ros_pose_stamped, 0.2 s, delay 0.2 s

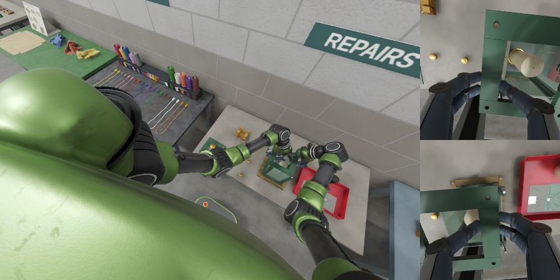R 608 -238 212, 0 -3 -100, 1 -100 3, 22, tips 0 -20 144, 12 19 146, -12 19 146. L 570 -115 212, 0 3 -100, 1 -100 -3, 22, tips 0 20 144, 12 -19 146, -12 -19 145. Base. Camera 91 34 1018, 40 26 -88, 54 -84 0
right_pose: {position: {x: 0.6079, y: -0.2379, z: 0.2116}, orientation: {x: 1.000, y: 0.007, z: 0.000, w: 0.014}}
right_gripper: {position: 0.0222}
right_thumb: {thumb_x: 0.0000, thumb_y: -0.0203, thumb_z: 0.1440}
right_index: {index_x: 0.0115, index_y: 0.0192, index_z: 0.1456}
right_middle: {middle_x: -0.0115, middle_y: 0.0188, middle_z: 0.1457}
left_pose: {position: {x: 0.5705, y: -0.1149, z: 0.2119}, orientation: {x: -1.000, y: -0.004, z: 0.001, w: 0.017}}
left_gripper: {position: 0.0222}
left_thumb: {thumb_x: 0.0000, thumb_y: 0.0202, thumb_z: 0.1439}
left_index: {index_x: 0.0115, index_y: -0.0189, index_z: 0.1457}
left_middle: {middle_x: -0.0115, middle_y: -0.0191, middle_z: 0.1455}
base: {forward: 0.0000, left: 0.0000, turn_left: 0.000}

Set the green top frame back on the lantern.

right_pose: {position: {x: 0.6089, y: -0.2562, z: 0.2071}, orientation: {x: 1.000, y: 0.012, z: 0.000, w: 0.014}}
right_gripper: {position: 0.0072}
right_thumb: {thumb_x: 0.0000, thumb_y: 0.0153, thumb_z: 0.1228}
right_index: {index_x: 0.0115, index_y: -0.0098, index_z: 0.1326}
right_middle: {middle_x: -0.0115, middle_y: -0.0112, middle_z: 0.1317}
left_pose: {position: {x: 0.5705, y: -0.1316, z: 0.2066}, orientation: {x: -1.000, y: -0.009, z: -0.001, w: 0.014}}
left_gripper: {position: 0.0073}
left_thumb: {thumb_x: 0.0000, thumb_y: -0.0166, thumb_z: 0.1231}
left_index: {index_x: 0.0115, index_y: 0.0111, index_z: 0.1307}
left_middle: {middle_x: -0.0115, middle_y: 0.0109, middle_z: 0.1315}
base: {forward: 0.0002, left: 0.0001, turn_left: 0.000}
